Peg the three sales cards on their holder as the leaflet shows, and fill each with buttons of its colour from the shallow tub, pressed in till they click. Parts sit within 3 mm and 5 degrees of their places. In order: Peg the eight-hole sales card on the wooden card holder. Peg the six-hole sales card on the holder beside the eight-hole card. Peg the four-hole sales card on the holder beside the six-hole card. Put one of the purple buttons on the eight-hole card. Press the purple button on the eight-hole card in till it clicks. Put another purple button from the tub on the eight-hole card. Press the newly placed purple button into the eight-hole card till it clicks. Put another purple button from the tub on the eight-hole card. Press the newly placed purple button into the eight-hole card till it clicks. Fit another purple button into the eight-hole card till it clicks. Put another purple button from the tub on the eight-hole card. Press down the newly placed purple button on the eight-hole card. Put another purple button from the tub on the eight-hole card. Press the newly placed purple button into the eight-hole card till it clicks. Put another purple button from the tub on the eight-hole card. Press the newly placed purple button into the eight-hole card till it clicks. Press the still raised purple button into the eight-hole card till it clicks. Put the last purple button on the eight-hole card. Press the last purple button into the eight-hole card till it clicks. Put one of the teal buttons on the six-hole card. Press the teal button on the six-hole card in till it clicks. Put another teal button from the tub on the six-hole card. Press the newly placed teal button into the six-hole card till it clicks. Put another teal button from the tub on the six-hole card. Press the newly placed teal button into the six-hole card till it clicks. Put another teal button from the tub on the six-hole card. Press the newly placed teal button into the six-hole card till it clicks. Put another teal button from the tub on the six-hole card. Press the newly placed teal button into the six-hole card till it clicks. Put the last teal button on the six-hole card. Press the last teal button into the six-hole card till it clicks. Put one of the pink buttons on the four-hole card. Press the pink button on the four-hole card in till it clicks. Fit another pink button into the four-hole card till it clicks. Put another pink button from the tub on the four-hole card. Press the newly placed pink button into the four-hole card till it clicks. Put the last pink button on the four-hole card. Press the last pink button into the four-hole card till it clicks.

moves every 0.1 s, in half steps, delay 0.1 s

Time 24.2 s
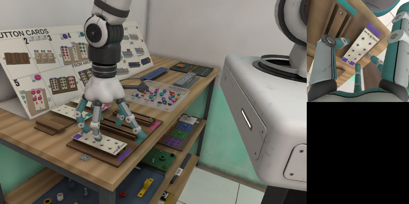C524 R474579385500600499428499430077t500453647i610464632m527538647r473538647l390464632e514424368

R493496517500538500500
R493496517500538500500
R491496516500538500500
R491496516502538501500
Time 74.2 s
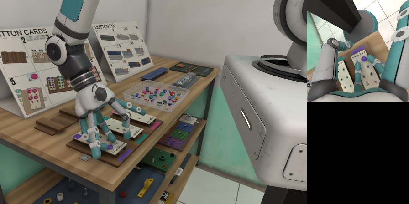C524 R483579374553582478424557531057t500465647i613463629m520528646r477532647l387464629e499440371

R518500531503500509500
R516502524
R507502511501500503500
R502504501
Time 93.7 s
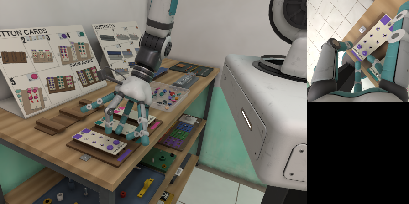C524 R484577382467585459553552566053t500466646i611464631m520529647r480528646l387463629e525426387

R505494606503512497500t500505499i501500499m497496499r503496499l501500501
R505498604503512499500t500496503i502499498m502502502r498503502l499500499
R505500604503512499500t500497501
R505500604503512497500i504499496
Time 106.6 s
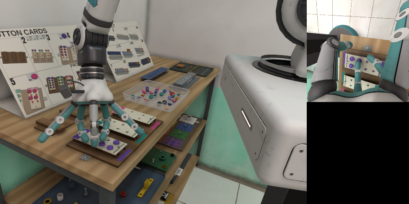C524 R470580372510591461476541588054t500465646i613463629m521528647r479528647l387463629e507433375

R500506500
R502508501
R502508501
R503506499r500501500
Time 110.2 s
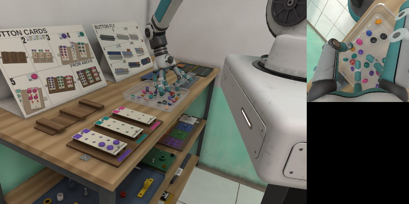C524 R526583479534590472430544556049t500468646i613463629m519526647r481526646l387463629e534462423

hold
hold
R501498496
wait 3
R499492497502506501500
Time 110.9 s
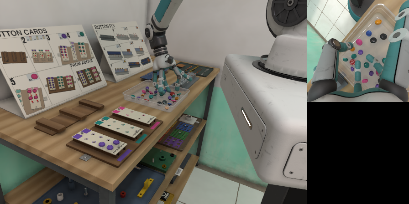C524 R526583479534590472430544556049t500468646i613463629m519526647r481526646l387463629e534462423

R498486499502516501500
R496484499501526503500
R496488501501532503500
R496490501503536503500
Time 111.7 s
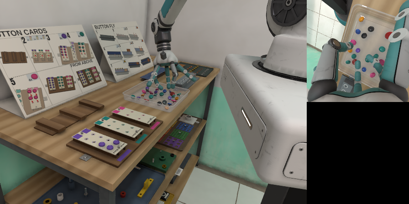C524 R523579479519592465457540581049t500468646i613463629m519526647r481526646l387463629e538461424

R490494505504538501500
R490494505503538503500
R490496505503536503500
R490496505504536501500
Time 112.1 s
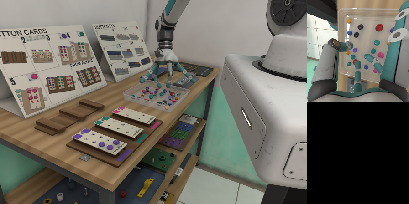C524 R520579481508593463481537591049t500468646i613463629m519526647r481526646l387463629e540461425

R488496505504536501500
R488496505504538501500
R489498507504538499500
R489498507504536499500
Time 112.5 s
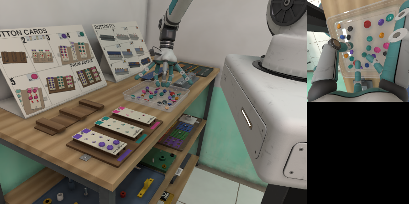C524 R517579482497594465507535593049t500468646i613463629m519526647r481526646l387463629e542460425

R489498507504536501500
R489498507504536501500
R489500507503538499500
R487500507503538499500
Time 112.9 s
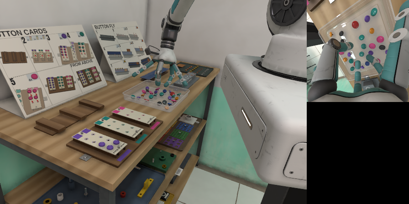C524 R514579485489595470532532589049t500468646i613463629m519526647r481526646l387463629e543459425

R487500507504536499500
R489500507504536499500
R489502509503536499500
R489502509503536497500
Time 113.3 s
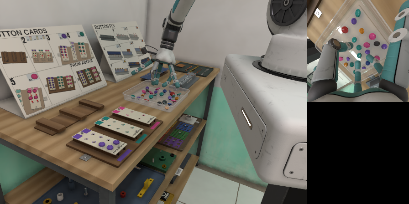C524 R511579487482595476558530576049t500468646i613463629m519526647r481526646l387463629e544457424

R489502507503536497500
R489502507503538497500
R491504508503538499500
R491506508503536499500
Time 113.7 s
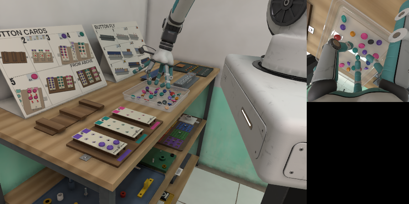C524 R508581489478596484577527557049t500468646i613463629m519526647r481526646l387463629e543456424

R494506506503536497500
R494506506503532497500
R494504505503526499500
R497506501501518498500
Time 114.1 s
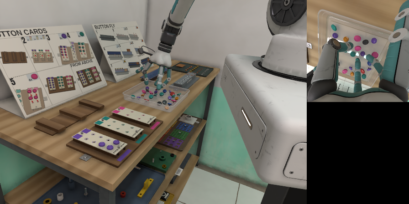C524 R507582491477597490588525540049t500468646i613463629m519526647r481526646l387463629e543455423

R497508501501512498500
R500506500
hold
hold
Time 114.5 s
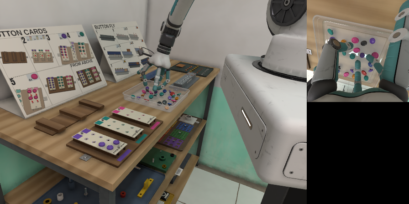C524 R506584492478597492591524533049t500468646i613463629m519526647r481526646l387463629e542456423

hold
R495510494502498501500
R492524491502494501500
R494524492
R499514497t500501500m499498499r500499500
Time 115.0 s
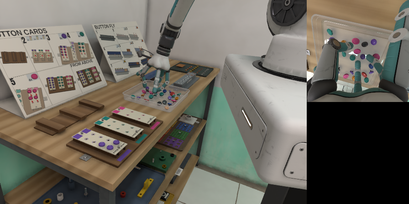C524 R505587491478597492591524535049t500468646i613463629m519526647r481526646l387463629e542457424

R503508499m499499499r500500501
R507504498t500503499i498501502m498497499r501499500l502501502
R507500498i497501503l503501503
R506500500i496502503r501498499l504502504
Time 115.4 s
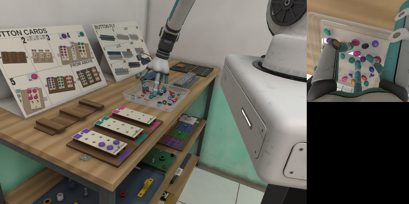C524 R505589491478597492590524536047t500469646i613463629m518525646r481526647l387463629e541459424

R506500500t500501500i497501503m499499500r501499499
R506500500i498501502l503501502
R504500499i496501503
Rt500501500i498501501r500500501l501500501
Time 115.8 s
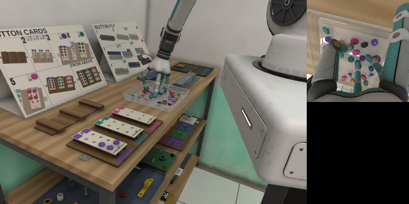C524 R507590491478597492590524536042t500471646i609465633m517523646r483523645l392465634e542459425

Rr500501501l504501503
Ri498501501m499499500r500501501
Rt500501500l502501501
Rr500501500l502501501
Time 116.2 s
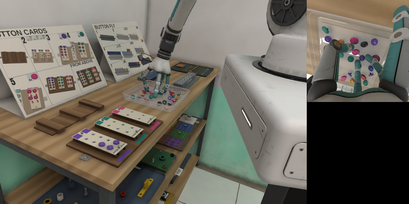C524 R507590491478597492590524536040t500471646i606466635m517523646r483522645l395466636e542459425

hold
Rt500501500i499500501r501500500l501500501
Rm500499500
hold
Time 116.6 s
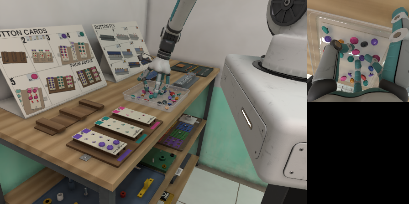C524 R507590491478597492590524536039t500472646i604466636m516522646r483522645l397467637e542459425

Rm499499500
hold
hold
Rt500501500
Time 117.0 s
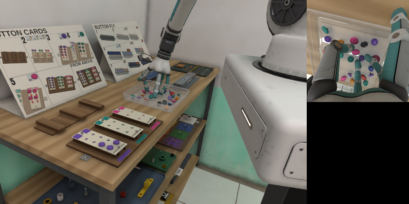C524 R507590491478597492590524536037t500473646i603466637m516521646r484521645l397466637e542459425

hold
hold
Rr500500501
Rm499499500
hold
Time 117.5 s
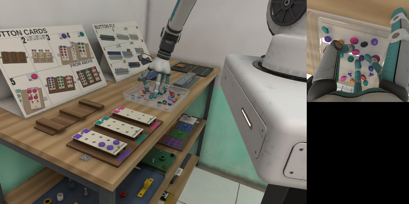C524 R507590491478597492590524536037t500474646i603466637m515521646r484522645l397466637e542459425

Rt500501500r501500500
hold
R501498498r501499500
Rm499499500
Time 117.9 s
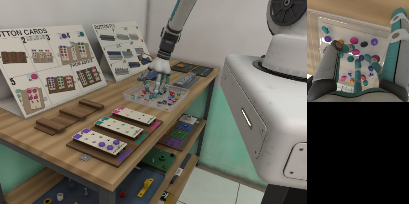C524 R507590491478597492590524536036t500474646i603466637m515520646r484521646l397466637e542459425

R501496498
Rt500501500
hold
hold
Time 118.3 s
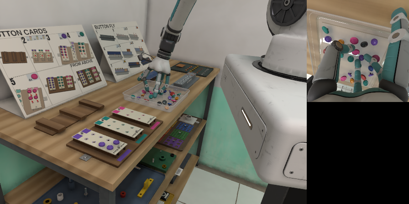C524 R507589491478597492590524536035t500475646i603466637m515520646r484521646l397466637e542459425

Rt500501500m499499500r501499500
hold
hold
Rt500501500r502499500
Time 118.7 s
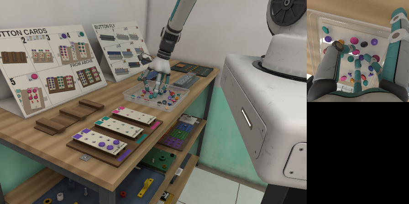C524 R507589491478597492590524536033t500476646i603466637m515519646r484520646l397466637e542459425

Rm498499499r502499499
hold
Rt500501500m498498499r502499499
hold
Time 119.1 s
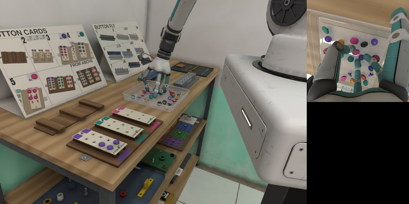C524 R507589491478597492590524536032t500477646i603466637m514519646r485519646l397466637e542459425

R501496498
R501490498
R501484498
R503476499
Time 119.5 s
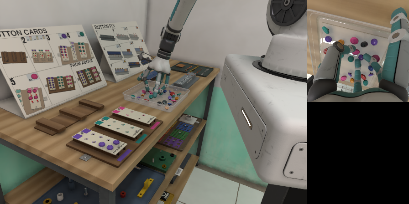C524 R507589491478597492590524536030t500478646i603466637m514518646r485519646l397466637e542459425

R503472497
R501478498
hold
R501498498
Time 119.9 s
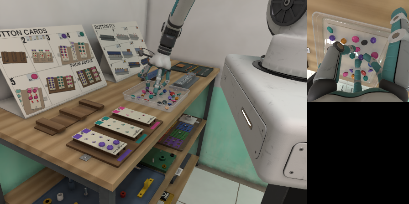C524 R507584491478597492590524536030t500478646i603466637m514518646r485519646l397466637e542456423

hold
hold
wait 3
R498478487
R492458470499496502500
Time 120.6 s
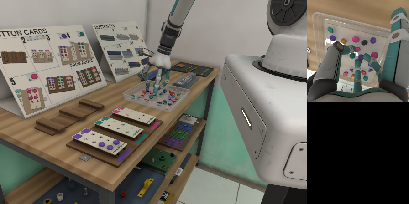C524 R507584491478597492590524536030t500478646i603466637m514518646r485519646l397466637e542454422

R487456448498482506500
R483470428496470507500
R479482414494464506500
R476488409494462506500
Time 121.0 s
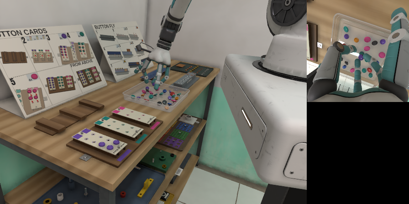C524 R504577481476596488585527546030t500478646i603466637m514518646r485519646l397466637e542447418

R477494407493462508500
R475496404493464508500
R475496404494464506500
R473496404492462506500
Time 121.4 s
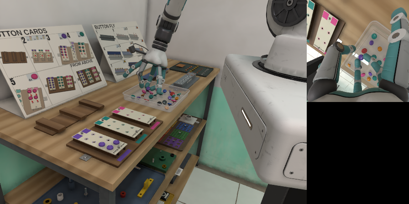C524 R499576461476594477568533565030t500478646i603466637m514518646r485519646l397466637e539440412

R475498404492462506500
R475498404492464506500
R475496404490464505500
R473496404491464503500
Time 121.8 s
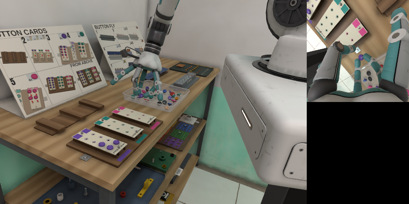C524 R493575441480592466546539580030t500478646i603466637m514518646r485519646l397466637e534437407

R473498406491464503500
R475498406491462503500
R475498406489462503500
R474498408489464501500
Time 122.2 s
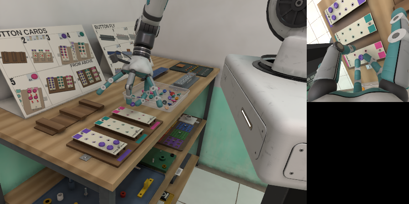C524 R488575421488589456522546586030t500478646i603466637m514518646r485519646l397466637e527435401

R474498408489464501500
R475498411489464501500
R475502413491464501500
R476506417492464500500
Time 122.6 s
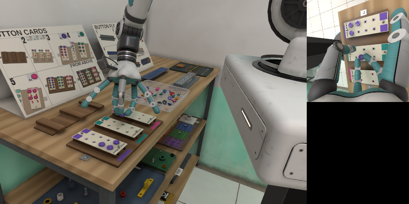C524 R482575401501585448498552585030t500478646i603466637m514518646r485519646l397466637e519435395

R480512429492470500500
R484516445492478500500
R490520463496488501500
R494522477
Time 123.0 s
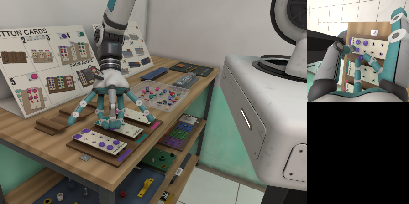C524 R478577386514582445480557580030t500478646i603466637m514518646r485519646l397466637e510438389

R499514489
hold
R502500501
hold
hold
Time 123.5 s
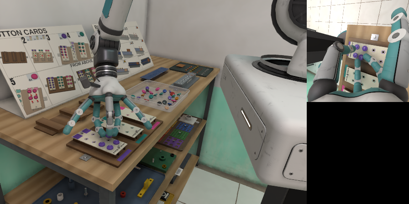C524 R477581383515582445478557579030t500478646i603466637m514518646r485519646l397466637e508440388

hold
R502498501
R501498503
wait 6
R503500499
R503508499
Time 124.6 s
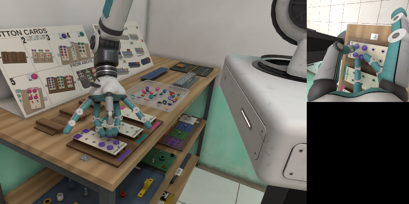C524 R477581383515582445478557579030t500478646i603466637m514518646r485519646l397466637e508440388

R503514499
R502512501
R502508501
R500504500
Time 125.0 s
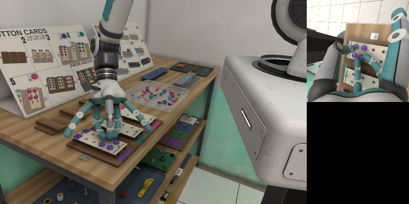C524 R477583383515582445478557579030t500478646i603466637m514518646r485519646l397466637e507442389

hold
R500500500t500499500i502499498m499501500r501500500l497499498
Rt500497501i506498495m501503501r500502501l493498495
R503496499t500493501i509497493m503506501r498506501l491497493
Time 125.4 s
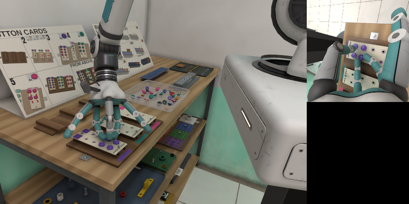C524 R477584383515582445478557579030t500477646i604466636m514518646r485518646l395466636e507443389

R504494495t500497501i507498495m501504501r499504501
R504492493t500495501i505499496m503507501r497507501
R504492493t500494500i501500499m505508500r495508501
R504494495t500492500r495507500
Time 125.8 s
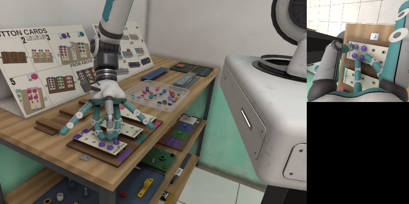C524 R477583382514582445478557579039t500473647i612463630m516522647r484522646l388464630e507442389

Rm503504500r497504500
hold
hold
R501488496m501501500r499502500
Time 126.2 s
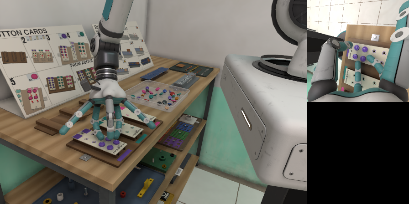C524 R477582382514582445478557579053t500465647i612464629m520528646r480527646l387463629e507441388

R501480496
R503482497r499501500
R506488500
R520496502504500499500r500499500
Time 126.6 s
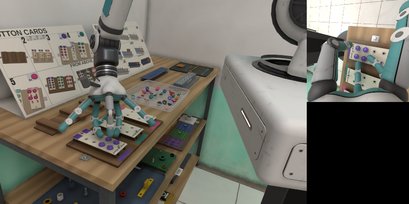C524 R477580381514582445478557579055t500465647i612464629m521529646r479529646l387463629e508439387

R535500502510500501500
R529502501508500502500
R513502500
R502504501
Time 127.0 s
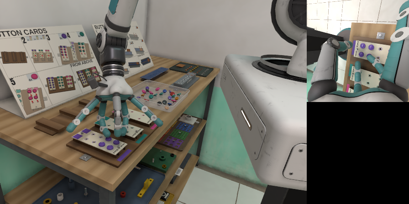C524 R482580382514585448478553582055t500465647i612464629m521529646r479528646l387463629e511436387

R500506500
R503508499
R503508499
R503506499
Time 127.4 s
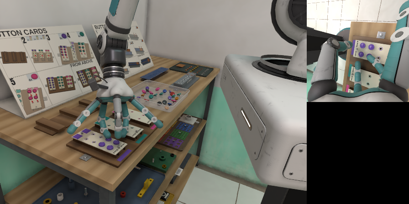C524 R482581382514585449478553582054t500465647i612464629m520528646r479528646l387463629e510437387

Rm500501501
hold
Rm500503502
R504498499
R511484512m501504502
